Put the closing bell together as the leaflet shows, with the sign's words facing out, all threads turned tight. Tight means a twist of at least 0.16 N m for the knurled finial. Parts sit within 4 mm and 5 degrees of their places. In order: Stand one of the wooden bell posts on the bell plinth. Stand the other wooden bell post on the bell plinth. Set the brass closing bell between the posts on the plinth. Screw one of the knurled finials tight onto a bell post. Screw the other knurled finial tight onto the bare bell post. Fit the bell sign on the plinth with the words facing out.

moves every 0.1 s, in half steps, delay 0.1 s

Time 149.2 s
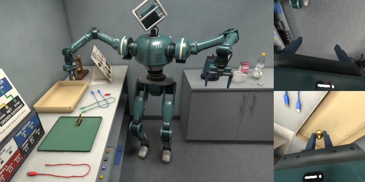C529 R366651586500600501441501420026e410573643 L615629490500600500595500469110e653571555

hold
hold
hold
R494494520
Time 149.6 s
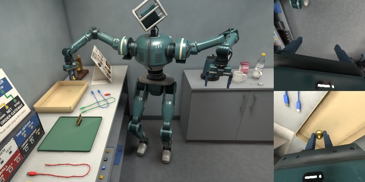C529 R366651586500600501441501420026e410573643 L615629490499600500595500469110e653571555

R486488544
R478480568
R474476586500502500500
R468470602
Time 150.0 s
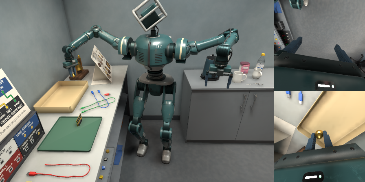C529 R362647600500600501440501420026e415569648 L615629490499600500595500469110e653571555

R466464614
R466462618502502500500
R464464618
R464466616500502502500
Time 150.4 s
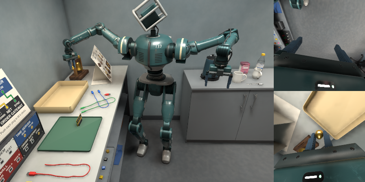C529 R354639626500600501439501421026e421567654 L615629490499600500595501469110e653571555

R464468616500502502500
R464472616502502500500
R466480612502502500500
R470492596
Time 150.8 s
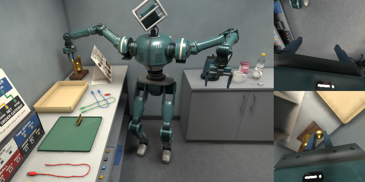C529 R347633651500600501438501422026e421570656 L615629490499600500595501469110e653571555

R476504578502502500500
R484514546
R490520522
R496514506
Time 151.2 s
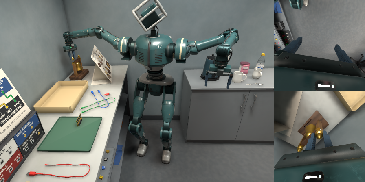C529 R343635663500600502437502422026e418575654 L615629490499600500595500469110e653571555

hold
hold
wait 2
R500502500500500502504
R502504498
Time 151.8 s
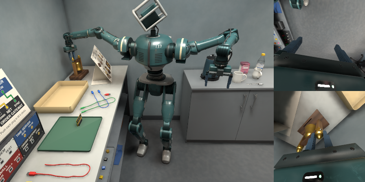C529 R343636663500600502437502422026e418575654 L615629490499600500595500469110e653571555

R502506498
R500510498
R500512500
R500508500
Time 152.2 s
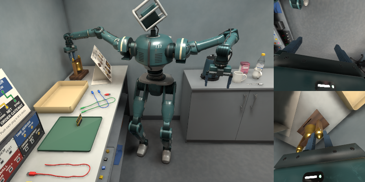C529 R343638663499600502437501422026e418575655 L615629490499600500595500469110e653571555

R500504500
R500504500
R500504500
R500504500
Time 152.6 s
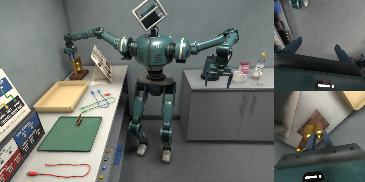C529 R343639663500600502437501422026e418576655 L615629490499600500595500469110e653571555

R500500500
hold
hold
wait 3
R500500500498518500500
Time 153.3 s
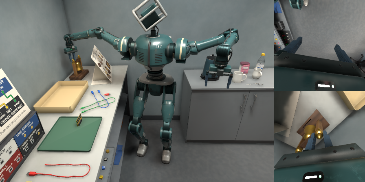C529 R343639663499600502437501422026e418575655 L615629490499600500595500469110e653571555

R500500500498554500500
R500502498498582500500
R500502498498592500500
R500504500498592500500
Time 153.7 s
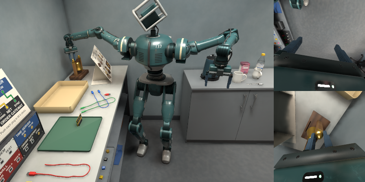C529 R343639663500600502410500457026e418574654 L615629490499600500595500469110e653571555

R498504500498590500500
R498504500500592500500
R500502500500592500500
R500502500500590500500
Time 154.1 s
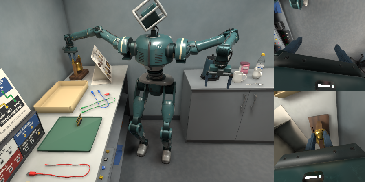C529 R343639663500600502403500526026e417571652 L615629490499600500595500469110e653571555

R500502498498590500500
R500502498498592500500
R500502498500592500500
R500502500500592500500
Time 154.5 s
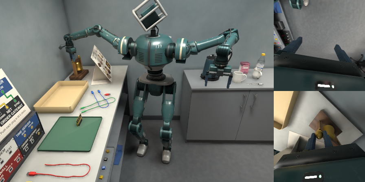C529 R344639663500600502442498582026e416569649 L615629490499600500595500469110e653571555

R500504500498592500500
R498502498498592500500
R498502498498592500500
R498502498498592500500
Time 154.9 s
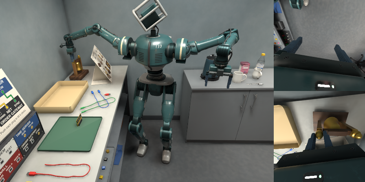C529 R344639663500600502509498600026e415566646 L615629490499600500595500469110e653571555

R498502498498590500500
R498502498498590500500
R498502498498592502500
R498502498498592502500
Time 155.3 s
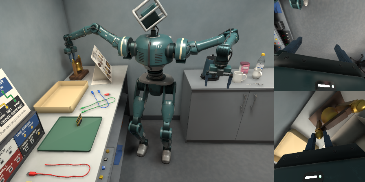C529 R344640663500600502570498571026e413564643 L615629490499600500595500469110e653571555

R498504498498590502500
R498504498498592502500
R498502498496592502500
R498502498496592502500
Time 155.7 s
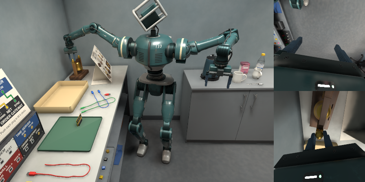C529 R344640663500600502600500509026e412563639 L615629490499600500595500469110e653571555

R498502498498592500500
R498504500498592500500
R498504500498590500500
R498504500498590500500
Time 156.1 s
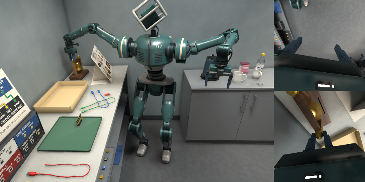C529 R343640663500600502582501443026e410562635 L615629490499600500595500469110e653571555

R500504498500562500500
hold
hold
R500504500498500498500
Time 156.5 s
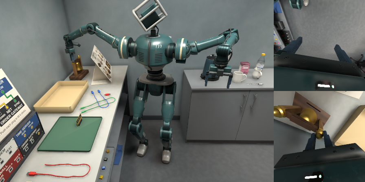C529 R343640663499600503556503417026e409561633 L615629490499600500595500469110e653571555

hold
hold
hold
R500500500500500500500
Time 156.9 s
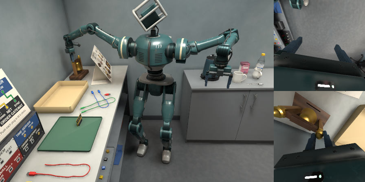C529 R343640663500600502556502417026e409562633 L615629490499600500595500469110e653571555

hold
hold
hold
R500502500498498500510
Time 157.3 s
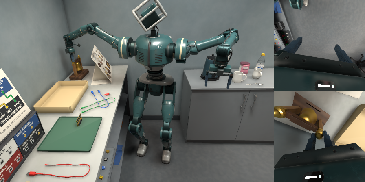C529 R343640663499600502556502417026e409562633 L615629490499600500595500469110e653571555

R500504498498490500509
R502504498500456498500
R502500500502420500500
R500498502500402500500
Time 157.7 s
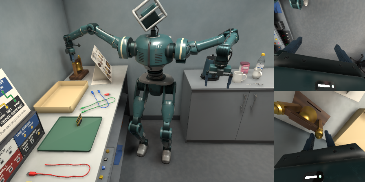C529 R343640662500600501573501432035e410562635 L615629490499600500595500469110e653571555

R500498502502398500500
R500500500502400500500
R500500500502398500500
R500500502502398500500
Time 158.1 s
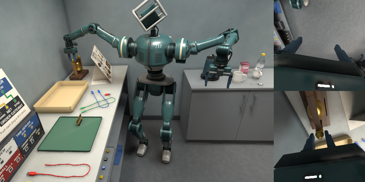C529 R343640662500600501600500502035e412563639 L615629490499600500595500469110e653571555

R500500500500400500500
R500500500500398500500
R502500500502398500500
R502500500502400502500
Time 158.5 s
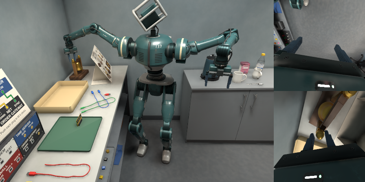C529 R343640663500600501570499572035e413565643 L615629490499600500595500469110e653571555

R500500500500400500500
R500500500500400500500
R500500500502400500500
R500500500502400500500
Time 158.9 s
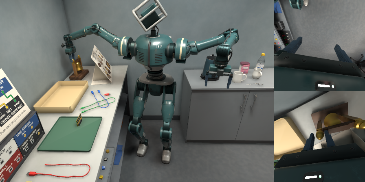C529 R343640662500600501501499600035e415567647 L615629490499600500595500469110e653571555

R500500500500400500500
R502502500500400500500
R500500500502400502500
R500500500502398502500
